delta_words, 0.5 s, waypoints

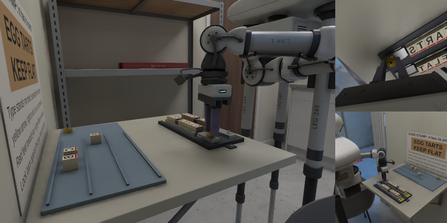R 114 152 505, -1 100 0, -15 0 99, 27. Base. Camera 194, 0 20 98, 100 2 0

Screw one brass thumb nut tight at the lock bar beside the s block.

R right 2 near 2 tipnear 1 cw 63 close 10 B500500500
